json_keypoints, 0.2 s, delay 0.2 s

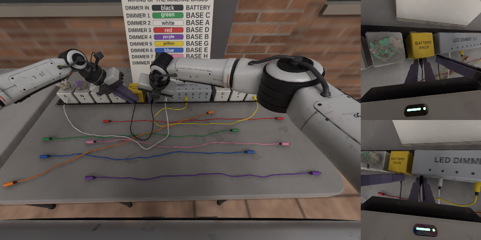R 610 130 51, 36 31 -88, 3 -95 -32, 11. L 615 216 51, 23 -46 -86, 2 -88 48, 17. Base. Head 0 53. Camera 145 0 510, 61 0 -80, 0 -100 0
{"right": {"points": [566.9, 93.0, 156.5, 609.9, 144.7, 55.9, 610.7, 115.8, 46.1]}, "left": {"points": [588.2, 271.2, 154.4, 615.7, 199.7, 60.2, 614.8, 232.2, 42.5]}, "base": [0.0, 0.0, 0.000], "head": [0.001, 0.919]}

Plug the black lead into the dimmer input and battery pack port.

{"right": {"points": [565.4, 92.7, 156.0, 607.6, 151.0, 57.3, 608.6, 107.9, 42.8]}, "left": {"points": [587.4, 271.4, 154.8, 614.8, 196.0, 62.6, 613.7, 236.3, 40.7]}, "base": [-0.1, 0.0, 0.000], "head": [0.004, 0.919]}
